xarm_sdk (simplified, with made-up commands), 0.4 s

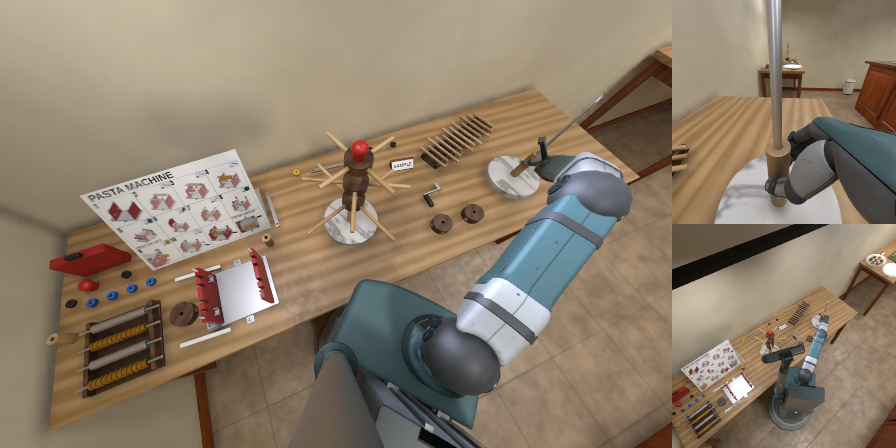R 839 -188 947, 52 36 -77, 54 -84 -2, 22, tips 15 25 124, 24 62 125, 6 63 125. Base. Camera -5 200 1633, 38 19 -90, 45 -89 0
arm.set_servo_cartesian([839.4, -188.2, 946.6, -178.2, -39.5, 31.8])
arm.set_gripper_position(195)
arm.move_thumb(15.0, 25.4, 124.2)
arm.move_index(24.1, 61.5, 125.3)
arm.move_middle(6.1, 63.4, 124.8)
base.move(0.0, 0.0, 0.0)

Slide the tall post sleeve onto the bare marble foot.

arm.set_servo_cartesian([839.3, -188.3, 946.4, -178.1, -39.5, 31.8])
arm.set_gripper_position(276)
arm.move_thumb(15.0, 19.5, 124.7)
arm.move_index(24.2, 67.1, 125.6)
arm.move_middle(6.1, 69.1, 125.1)
